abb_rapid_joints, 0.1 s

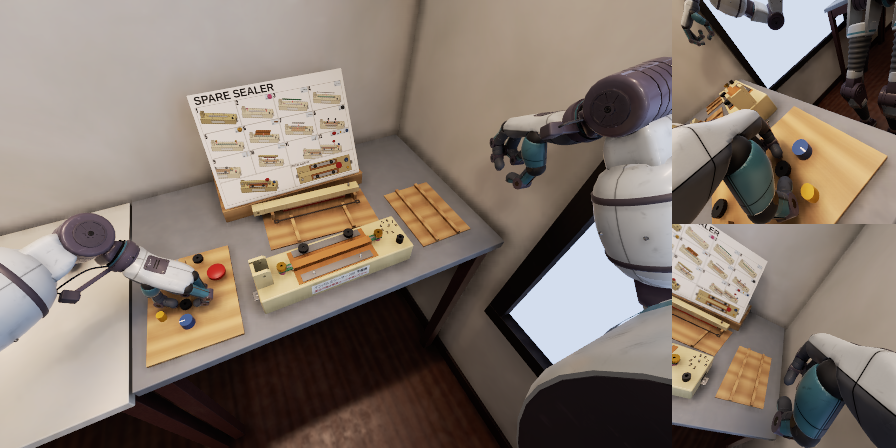R joints 10 43 38 129 46 -100 15, 471 -558 1081, 0 -1 -100, 97 -25 1, 10, tips 24 37 133, 26 80 136, 9 55 92. L joints 73 46 -76 92 103 -67 -75, 604 145 831, -1 0 -100, 35 94 0, 19, tips 24 -31 133, 25 -86 135, 9 -54 93. Torso joints 523. Base. Head -24 48. Camera 154 -32 1495, 61 -27 -75, -41 -91 0
T_ROB_R: MoveAbsJ [10.1,43.0,38.1,129.2,46.3,-100.0,14.5], vmax, fine, tool0;
T_ROB_R: g_MoveTo 10.1;
T_ROB_R: Set_thumb [24.3,36.9,133.4];
T_ROB_R: Set_index [26.0,80.2,135.8];
T_ROB_R: Set_middle [8.9,54.7,92.4];
T_ROB_L: MoveAbsJ [73.0,46.0,-76.5,92.4,103.1,-67.4,-75.3], vmax, fine, tool0;
T_ROB_L: g_MoveTo 19.0;
T_ROB_L: Set_thumb [24.4,-30.5,133.3];
T_ROB_L: Set_index [25.3,-85.7,134.9];
T_ROB_L: Set_middle [8.9,-54.2,92.8];
Set_torso [523.3];
Set_base [0.0,0.0,0.0];
Set_head [-24.0,48.4];

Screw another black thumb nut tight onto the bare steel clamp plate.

T_ROB_R: Set_thumb [24.3,37.0,133.4];
T_ROB_R: Set_index [25.9,80.2,135.7];
T_ROB_R: Set_middle [8.9,54.7,92.5];
T_ROB_L: MoveAbsJ [73.0,46.1,-76.5,92.5,103.1,-67.3,-75.2], vmax, fine, tool0;
T_ROB_L: g_MoveTo 16.5;
T_ROB_L: Set_thumb [24.4,-33.5,133.3];
T_ROB_L: Set_index [25.8,-82.7,134.9];
T_ROB_L: Set_middle [8.9,-54.2,93.0];
Set_base [0.0,-0.1,0.0];
